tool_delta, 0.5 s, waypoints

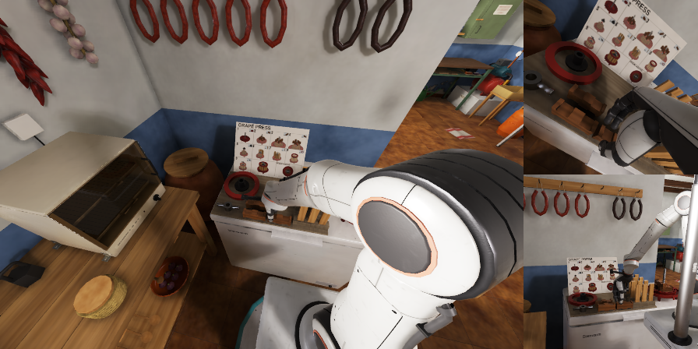R 49 715 435, -3 99 -13, 22 14 97, 37, tips 21 37 176, 33 95 178, 9 95 178, -14 58 94, -31 56 84. Base. Head 12 46. Camera 1636, 0 72 69, 100 0 0

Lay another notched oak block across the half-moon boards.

R500503521500500500501t500500500r500500500l501500499 E500500
